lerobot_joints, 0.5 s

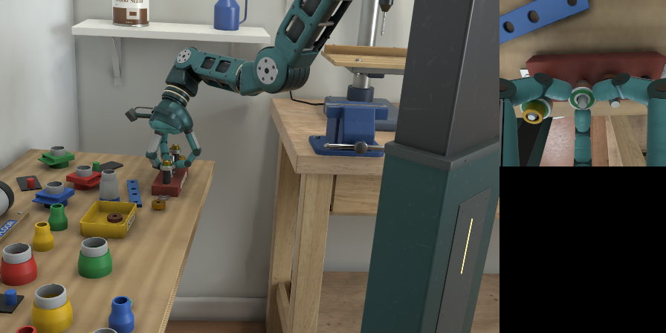R joints -2 23 67 40 -96 84, 498 81 46, 0 0 -100, 16 -99 0, 24, tips 0 -22 136, 18 10 136, -17 10 136. Torso joints 774. Base. Camera -500 880 501, 65 -69 -33, -72 -70 6
{"j1.pos": -1.5, "j2.pos": 23.4, "j3.pos": 67.1, "j4.pos": 39.8, "j5.pos": -95.6, "j6.pos": 84.3, "grip.pos": 16, "thumb_x.pos": 0.0, "thumb_y.pos": -21.5, "thumb_z.pos": 136.1, "index_x.pos": 17.6, "index_y.pos": 10.1, "index_z.pos": 135.8, "middle_x.pos": -16.6, "middle_y.pos": 9.6, "middle_z.pos": 136.0, "t1.pos": 774.2, "forward.pos": 0.0, "left.pos": 0.0, "turn_left.pos": 0.0}

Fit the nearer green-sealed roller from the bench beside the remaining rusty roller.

{"j1.pos": -1.5, "j2.pos": 23.5, "j3.pos": 65.6, "j4.pos": 39.7, "j5.pos": -94.4, "j6.pos": 83.3, "grip.pos": 6, "thumb_x.pos": 0.0, "thumb_y.pos": -18.2, "thumb_z.pos": 134.0, "index_x.pos": 12.5, "index_y.pos": 5.1, "index_z.pos": 131.7, "middle_x.pos": -11.6, "middle_y.pos": 4.6, "middle_z.pos": 131.8, "t1.pos": 774.2, "forward.pos": 0.3, "left.pos": 0.0, "turn_left.pos": 0.0}
